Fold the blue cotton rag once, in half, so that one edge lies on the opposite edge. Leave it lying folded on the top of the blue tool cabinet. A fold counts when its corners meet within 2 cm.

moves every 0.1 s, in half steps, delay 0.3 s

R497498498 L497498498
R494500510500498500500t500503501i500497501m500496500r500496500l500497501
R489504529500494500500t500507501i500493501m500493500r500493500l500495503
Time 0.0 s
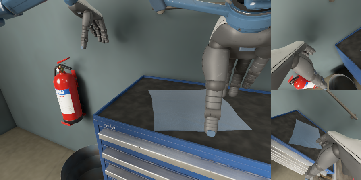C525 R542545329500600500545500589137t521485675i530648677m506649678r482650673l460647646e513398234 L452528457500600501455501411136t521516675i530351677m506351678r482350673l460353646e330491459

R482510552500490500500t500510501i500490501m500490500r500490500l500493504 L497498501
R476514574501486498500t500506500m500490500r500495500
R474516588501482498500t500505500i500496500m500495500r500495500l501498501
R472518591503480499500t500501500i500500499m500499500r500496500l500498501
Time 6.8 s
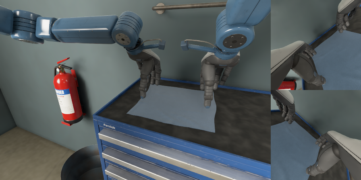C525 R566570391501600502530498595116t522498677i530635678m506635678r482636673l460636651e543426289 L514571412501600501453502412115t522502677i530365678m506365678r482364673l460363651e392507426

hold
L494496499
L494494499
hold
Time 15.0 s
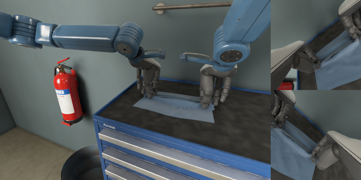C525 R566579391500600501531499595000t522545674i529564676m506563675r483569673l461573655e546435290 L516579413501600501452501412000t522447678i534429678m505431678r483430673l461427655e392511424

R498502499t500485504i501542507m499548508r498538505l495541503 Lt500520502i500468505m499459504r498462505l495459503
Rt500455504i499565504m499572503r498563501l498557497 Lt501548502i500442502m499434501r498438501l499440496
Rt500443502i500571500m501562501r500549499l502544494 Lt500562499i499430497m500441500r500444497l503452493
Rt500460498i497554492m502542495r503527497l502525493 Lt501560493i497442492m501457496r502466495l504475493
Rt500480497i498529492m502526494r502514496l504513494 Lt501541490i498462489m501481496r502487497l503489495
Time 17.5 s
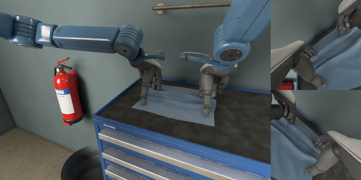C525 R566579391500600501530499595118t521499677i530636678m506640678r482635672l461635652e546434290 L516579414502600502452503412127t521507677i530359678m505359678r482358673l461360650e392512424

Rr500499500
hold
Lt501501500
hold
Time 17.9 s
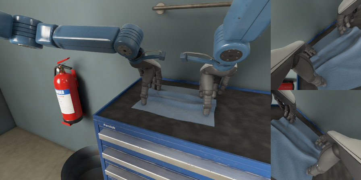C525 R566579391500600501530499595118t521498677i530635678m506639677r482633672l462629654e546434290 L516579414501600502452502412126t521507677i530359678m506359678r482358673l461360650e392512424

hold
Lm500501500
hold
hold
hold
Lt500500501m500501501
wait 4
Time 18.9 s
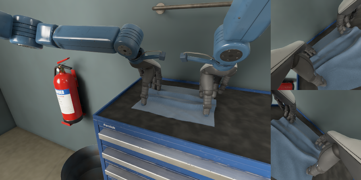C525 R566579391500600501530499595118t521498677i530635678m506639677r482632672l461632653e546434290 L516579414501600502452502412128t521509677i530359678m506359678r482358673l461360650e392512424

Lt500499499
hold
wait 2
Lm500501500
hold
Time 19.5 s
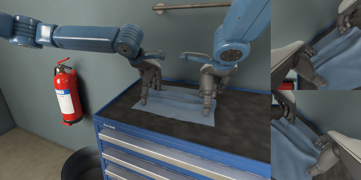C525 R566579391500600501530499595118t521498677i530635678m506639677r482632672l461632653e546434290 L516579414501600502452502412128t521508677i530359678m506359678r482358673l461360650e392512423

hold
R496504495t501498500i500501500r500501501l500502499 L493504496t500501500i500497500m500498500r500498500l499497498
R495504492t501493500i500506500m500504501r500508501l499507497 L494504491t500505499i500495500m500494500r500494500l499494497e508496495
R495504490503502499500t501488499i500512499m500508501r500511500l499513494 L492504490500500500500t500509498m500491500r500492500l499493496
R493504489t501488498i500506500m500509500r500512500l499513494 L493504489t500509498i500496499m500491500l499493496
R493504489503500499500t500491498i500506499m500508500r500510499l500509495 L494504491502500501500
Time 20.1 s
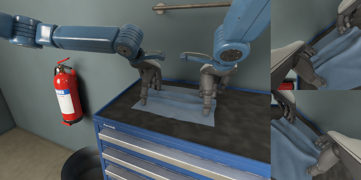C525 R566579391500600501530499595119t521497677i530636678m506640677r482633673l461632653e546434290 L515579413502600502452502412130t521509676i530357678m506357678r482357673l461361650e392512424

R494502491m500505500r500507500 L494502491t501503499
R495500492t501497499m500503500 L495502492500500500500i500499500m500499501
R495500490503500499500i500501500 L495500492501500498500t501499499m500501500
R492498486507500497500 L493496489504500498500t501497500m500503501
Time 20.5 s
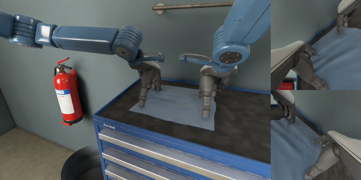C525 R565579389501600502531497595137t521484675i530647677m506649678r482648673l461645647e546436286 L515580412501600503452503412136t521519674i530352677m506348678r482350673l461357648e392511424

R492492483510500495500m500499500 L490494482508500495500t501495501
R491492480512500496500t500501500 L488492478510500495500t501492503m500502500
R490492482512500496500m500498500 L488492478511500497500t501494502e504518486
R491494485509500496500t500501500 L489496479508500498500e502526482
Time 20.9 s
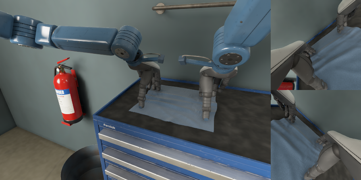C525 R565579388502600504531495595137t522482674i530647677m506651678r482650673l461644648e546438282 L514579411502600505452505412136t522517673i530351677m506349678r482350673l461357648e392512423

R491496488507500497500t500501500 L490498482507500497500e502528482
R494496491506500499500t501502500 L491500488
R493498493506500499500t501502500 L492500490
R494498494t501504501 L494502494503500499500t500501500
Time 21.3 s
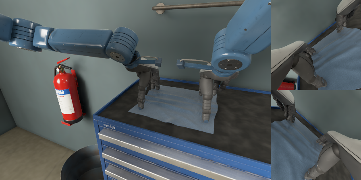C525 R564578385505599510531489594137t521483674i530647678m506649678r482650673l461644648e546444270 L513578406505599510452511413136t522510676i530352677m506351678r482350673l461357648e391514422

Rt502505501
hold
Rt502503501
hold
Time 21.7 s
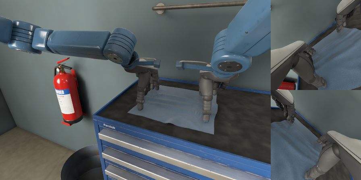C525 R563577384505599512531487594137t521486674i530647678m506649678r482650673l461644648e546447266 L512577405505599511453513413136t522510676i530352677m506351678r482350673l461357648e391516422

hold
hold
hold
hold
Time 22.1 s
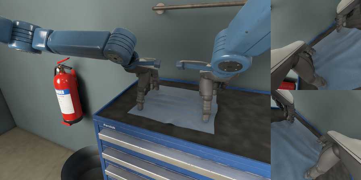C525 R563577384505599512531487594137t522487675i530647678m506649678r482650673l461644648e546446266 L512577405505599511453512413136t522510676i530352677m506351678r482350673l461357648e391516421

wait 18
Rt502502500
hold
hold
hold
Rt501501501
Rt501502501
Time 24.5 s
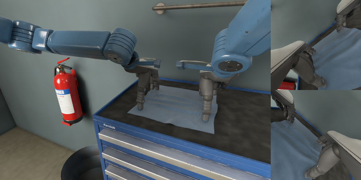C525 R563577384505599512531487594137t522488675i530647678m506649678r482650673l461644647e546446266 L512577405505599511453512413136t522510676i530352677m506351678r482350673l461357648e391516421

hold
R497500498t501501500
hold
Lt499501499
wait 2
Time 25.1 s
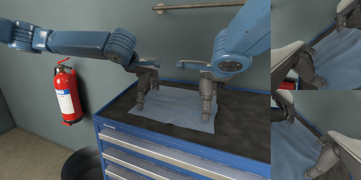C525 R563577384505599512531487594137t522488675i530647678m506649678r482650673l461644647e546446266 L512577405505599511453512413136t522510676i530352677m506351678r482350673l461357648e391516421

Lt499500500
Lt500499501
Rt500502501
hold
hold
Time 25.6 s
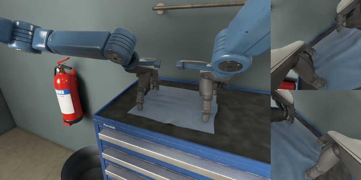C525 R563577384505599512531487594137t522488675i530647678m506649678r482650673l461644647e546446266 L512578405505599511453512413136t522511675i530352677m506351678r482350673l461357648e391516421

Rt500501500 Lt500501499
hold
hold
Lt500499501
hold
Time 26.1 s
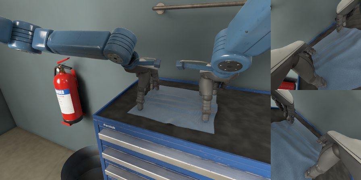C525 R563577384505599512531487594137t522488675i530647678m506649678r482650673l461644647e546446266 L512577405505599511453512413136t522510676i530352677m506351678r482350673l461357648e391516421

hold
Lt500500499
Lt500501499
hold
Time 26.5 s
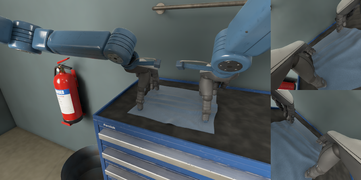C525 R563577384505599512531487594137t522488675i530647678m506649678r482650673l461644647e546446266 L512577405505599511453512413136t522510676i530352677m506351678r482350673l461357648e391516421

Lt500499501
hold
Rt499501500
hold
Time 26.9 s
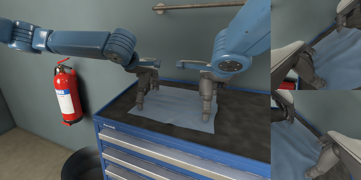C525 R563577384505599512531487594137t522488675i530647678m506649678r482650673l461644647e546446266 L512578405505599511453512413136t522511675i530352677m506351678r482350673l461357648e391516421

Lt500501499
hold
hold
Lt500499500
Lt500500501
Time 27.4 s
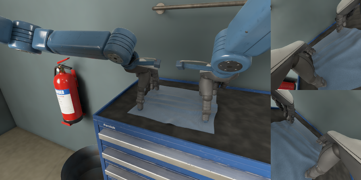C525 R563577384505599512531487594137t522488675i530647678m506649678r482650673l461645647e546446266 L512577405505599511453512413136t522510675i530352677m506351678r482350673l461357648e391516421

Lt500500501
Rt500502501 Lt499500500
Lt500500499
hold
Rt500501500
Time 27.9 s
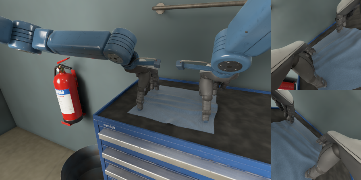C525 R563577384505599512531487594137t522488675i530647678m506649678r482650673l461645647e546446266 L512577405505599511453512413136t522511676i530352677m506351678r482350673l461357648e391516421

Lt500499501
hold
hold
hold
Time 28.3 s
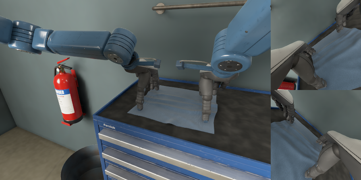C525 R563577384505599512531487594137t522488675i530647678m506649678r482650673l461645647e546446266 L512578405505599511453512413136t522511675i530352677m506351678r482350673l461357648e391516421

hold
Lt500501499
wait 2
Lt500499501
hold
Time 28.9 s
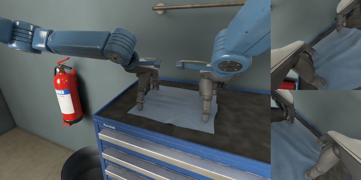C525 R563577384505599512531487594137t522488675i530647678m506649678r482650673l461645647e546446266 L512577405505599511453512413136t522510676i530352677m506351678r482350673l461357648e391516421

hold
hold
Rt500502500 Lt500501499
hold
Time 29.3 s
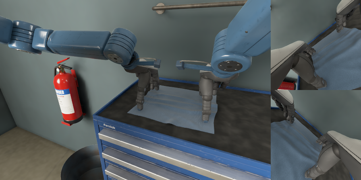C525 R563577384505599512531487594137t522488675i530647678m506649678r482650673l461645647e546446266 L512577405505599511453512413136t522511676i530352677m506351678r482350673l461357648e391516421

Rt500502501 Lt501501499
Rt500503501 Lt501500500
R497498498t499510504i500499500m500498500r500498500l499498501 L498498499t500491503i500504501m500502500r500501500l500503502
R497488498t499514502i500495500m500495500r500495500l500495503 L498486499t499488502i500508501m500505500r500505500l500505503
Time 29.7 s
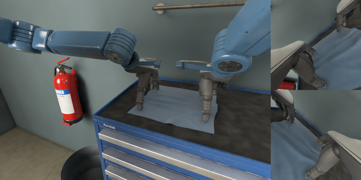C525 R563577384505599512531487594137t522488674i530647678m506649678r482650673l461645647e546446266 L512578405505599511453512413136t522511675i530352677m506351678r482350673l461357648e391516421

R498476499t499516501i500493500m500492500r500492500l500494503 L497474501t499485502i500510501m500508500r500508500l500508504
R497472501t500509499i500494499m500490500r500490500l500494503 L499468502t499489500i500510500m500510500r500510500l500509504
R497472501500500500500t500506499m500489500r500490500l500492503 L498470503t500491500i500510500m500511500r500510500l500508503
R497480501t500507500i500495499m500489500r500489500l500493503 L499478502500500500500t500492499i500510500m500511500r500511500l500509503
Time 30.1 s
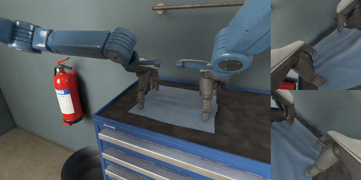C525 R563576384505599512531487594123t521498678i529639680m506646678r482646673l461640649e546446266 L512576405505599512453513413124t522502677i530358678m506354678r482354673l461361650e391516421

R499486502497500501500t500510500i500493500m500489500r500489500l500492503 L498488503499502502500t500491500i500510500m500511500r500511500l500509502
R500494500t500511500i500490500m500489500r500489500l500492502 L500494504497502501500t500491500i500511500m500511500r500511500l500510501
R502494501497502501500t500511500i500489500m500489500r500489500l500490501 L501498506497500501500t500490500i500511500m500511500r500511500l500510500
R500498500497502501500t500510500i500489500m500489500r500489500l500490500 L501498506497500501500t500492500i500511500m500511500r500511500l500510500
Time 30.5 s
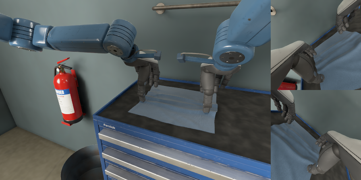C525 R563572385505599512531487594103t521508677i529633678m506632678r482633673l461632653e545442265 L512571406505599512453513413099t521490677i530371678m506368678r482367673l461373655e391514423

R499496502497502501500t500509500i500490500m500489500r500489500l500490500 L501498506497502501500t500492500i500511500m500511500r500511500l500510500
R499498502t500508500i500490500m500489500r500490500l500490500 L500498507497502501500t500493500i500511500m500511500r500510500l500505500
R501496503497500501500t500508500i500489500m500489500r500490500l500490500 L500498507t500499500i500505500m500511500r500510500l500503500
R502498501497502501500t500507500i500489500m500489500r500489500l500495500 L502498508497500501500t500498500i500504500m500505500r500505500l500501500
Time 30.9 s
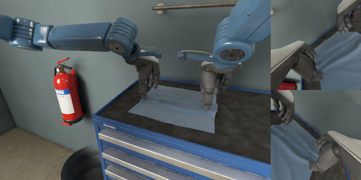C525 R564572385504599510532489594076t521522677i529619678m506618678r482619673l461618655e545439268 L513571407504599510452511413074t521479677i530385678m506382678r482381673l461386655e391514423

R501496503497502501500t500501500i500494500m500495500r500495500l500495500 L502498508497502501500t500502500i500501500m500499500r500505500
R499498502496502502500t500502500i500495500m500495500r500495500 L502500508497502501500t500493499i500505499m500500499
R501498503494500501500m500499500l500497500 L502498508497502501500t500499500i500501500m500501500r500502500
R501498503t501512498i500493499m500497499 L502498508497500501500t500498500i500502500m500501500
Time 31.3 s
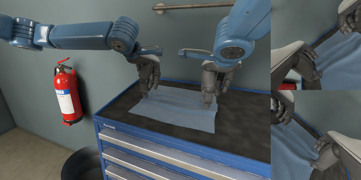C525 R565572386503600508533491594053t521531677i529606678m506604678r482605673l461608655e545437272 L514571409503600508451508413060t521475677i529394678m506393678r482392673l461391655e391514423

R501496503497502501500t500501500i500498500m500499500 L502498508497500501500t501490499i500505500m500503500
R502496501497502501500 L501498506497502501500t500499500i500499500m500502500e506492499
R501496503497502501500 L501498506497502501500t500502500e504490500
R499498502 L500498507497500501500
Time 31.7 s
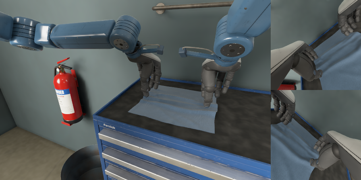C525 R565573387502600506533494594043t522536676i529600678m506601677r482602673l461605655e545434277 L515572411502600506450506414056t521472677i529396678m506393678r482394673l461391655e391513423

R499500502497500501500 L499498506497500501500
R500498500497500501500 L501498503497502501500
R499496502 L501498503
R497496501497502501500 L500498504
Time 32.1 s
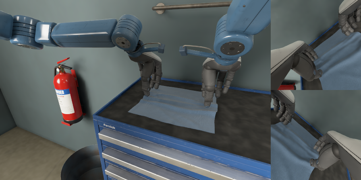C525 R566573387501600504535496594047t521532677i529601678m506601678r482602673l461605655e545432280 L516572412501600503449504414056t521472676i529395678m506394678r482394673l461391655e391512424

L498498503498500499500
R498496499
R498498499 L497498501
hold
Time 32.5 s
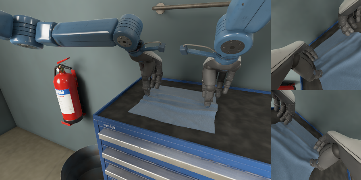C525 R566573388501600502535498594048t521532677i529601678m506601678r482602673l461605655e544430284 L516572413501600502449503414056t521472676i529395678m506394678r482394673l461391655e391512424

R498496499
hold
hold
hold
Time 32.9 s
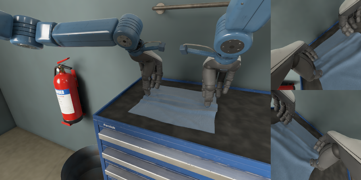C525 R566573388501600502535498594048t521532677i529601678m506601678r482602673l461605655e544429285 L517572413501600501449502414056t521472676i529395678m506394678r482394673l461391655e391512424

hold
R497496498
hold
R495496497
hold
R497496498
hold
R499500497t500502500i500497500m500497500r500497500l500497500 L498502499
R499510494t501505499i500496499m500499500 L498514499
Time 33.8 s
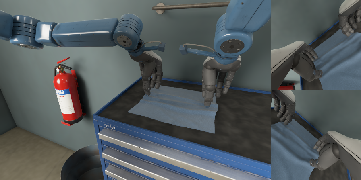C525 R566573388501600502535498594048t521532677i529601678m506601678r482602673l461605655e544429285 L517572413501600502449502414056t521472676i529395678m506394678r482394673l461391655e391512424

R499520494t500501500i501498500r500499500l500499500 L498522499
R499524494t500502500i500498500m500499500r500499500l500499500 L499526497
R498522496t501510498i500495499m500497499 L499522497500500500500
R497518498t500501500i500499500m499500500r500498500 L497520498
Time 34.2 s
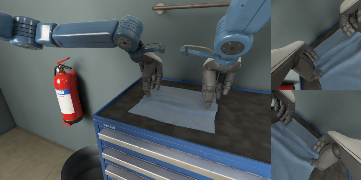C525 R566574387501600501535498594042t522535676i529598678m506599678r482600673l461602655e544430284 L517574413501600501449502414056t521472676i529395678m506394678r482394673l461391655e391512423

R496512500t500498500i500502500m500500501r500499500 L496514500
hold
Rt500494501
Rt500494502
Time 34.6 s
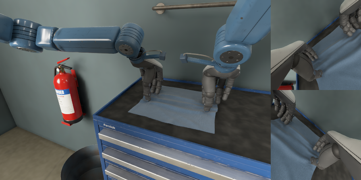C525 R567579387501600501535498594036t522540675i530595678m506598677r483599673l461602655e546435284 L517579413501600501449502414056t521472676i529395678m506394678r482394673l461391655e391515422

Rt500494502
Rt500498501i500498500m500497500r500497500l500497500 L497506498t500498500i500503500m500503500r500504500l500502500
R498508496t500502501i500496501m500494500r500495500l500495500 L497508498t500496500i500505500m500504500r500506500l500504500
R498510496i500496500r500495500l500495500 L497510498m500504500l500504500
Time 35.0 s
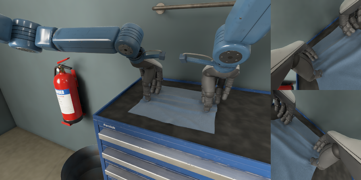C525 R566579387501600502535498594039t521538676i530598678m506598678r483598673l461602655e546436284 L517579413501600501449502414056t522472676i529395678m506395678r482394673l461391655e391515422

Rt500503501i500495500m500495500r500495500l500495500 Lt500496500i500505500m500504500r500506500l500504500
Rt500504500i500494500m500494500r500495500l500495500 L497510501t500496500i500505500m500504500r500506500l500505500
Rt500504500r500495500l500495500 Lm500504500r500506500
Rt500505500i500494500m500494500r500495500l500495500 Lt500496500i500505500m500504500r500506500l500505500
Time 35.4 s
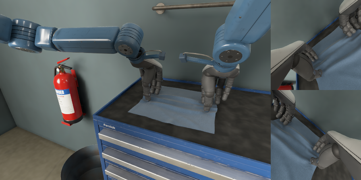C525 R566579387501600501535499594033t521539677i530594678m506592678r483593673l461597655e546435285 L517579413501600501449502414050t521470676i529399678m506399678r482400673l461395655e391515422

Ri500494500m500494500r500495500l500495500 Lt500495500i500505500m500504500r500506500l500505500
Rt500507500i500494500m500494500r500495500l501495500 Lm500504500r500506500l500505500
Rt500508500i500494500m500494500r500495500l501495500 Lt500494500i501505500m500504500r500506500l500505500
Rt500505499i500493499m500494499r500495500l500495500 Lt500494500i501505500m500504500r500506500l500505500
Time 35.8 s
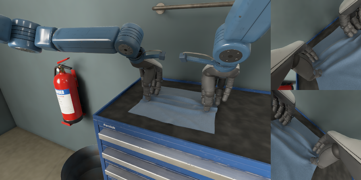C525 R566579387500600501535499594025t521541677i530588678m506586678r483587673l460591655e546435286 L517579413501600501449501414044t521469677i529404678m506404678r482407673l461400655e391515421

Rt500503499i500493500m500494500r500495500l500495500 Lt500493500m500504500r500506500l500505500
Ri500494500m500495500r500495500l500495500 Lt501493500i500505500m500504500r500506500l500505500
Ri500495500m500495500r500494500l500495500 Lt501492499i500505500m500504500r500506499l500505500
Ri500494500m500494500r500494500l500495500 Lt501492499i500505500m500504500r500506499l500505500
